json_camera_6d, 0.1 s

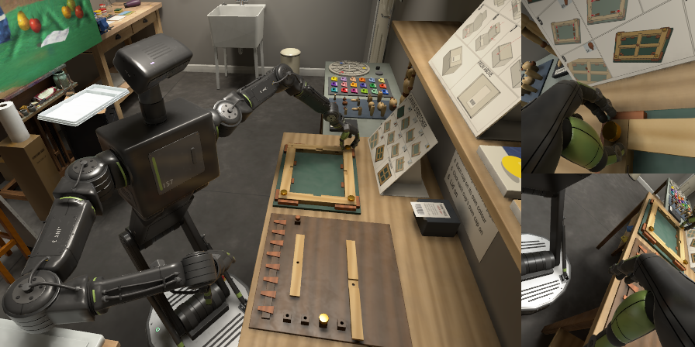R -124 287 894, 3 79 61, 11 -61 78, 96, tips 15 -12 123, 21 106 124, 4 106 125, -13 107 122, -28 104 102. L 407 -127 1569, 3 78 63, -93 25 -26, 36, tips 15 -21 124, 24 -73 125, 7 -73 125, -10 -41 63, -22 -40 56. Base. Camera 926, -3 -79 -61
{"right": {"position": [-0.124, 0.287, 0.894], "rotation": [-0.993, -0.044, 0.109, 0.113, -0.614, 0.781], "gripper": 0.096, "thumb": [0.015, -0.012, 0.123], "index": [0.021, 0.106, 0.124], "middle": [0.004, 0.106, 0.125], "ring": [-0.013, 0.107, 0.122], "little": [-0.028, 0.104, 0.102]}, "left": {"position": [0.407, -0.127, 1.569], "rotation": [0.356, 0.581, -0.732, -0.934, 0.248, -0.257], "gripper": 0.036, "thumb": [0.015, -0.021, 0.124], "index": [0.024, -0.073, 0.125], "middle": [0.007, -0.073, 0.125], "ring": [-0.010, -0.041, 0.063], "little": [-0.022, -0.040, 0.056]}, "base": [0.000, 0.000, 0.000]}

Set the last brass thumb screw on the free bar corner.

{"right": {"position": [-0.124, 0.287, 0.894], "rotation": [-0.993, -0.044, 0.109, 0.113, -0.614, 0.781], "gripper": 0.096, "thumb": [0.015, -0.012, 0.123], "index": [0.021, 0.106, 0.124], "middle": [0.004, 0.106, 0.125], "ring": [-0.013, 0.107, 0.122], "little": [-0.028, 0.104, 0.102]}, "left": {"position": [0.407, -0.129, 1.568], "rotation": [0.356, 0.581, -0.732, -0.934, 0.248, -0.257], "gripper": 0.037, "thumb": [0.015, -0.020, 0.124], "index": [0.024, -0.073, 0.125], "middle": [0.007, -0.073, 0.125], "ring": [-0.010, -0.041, 0.065], "little": [-0.022, -0.040, 0.058]}, "base": [0.000, 0.000, -0.001]}
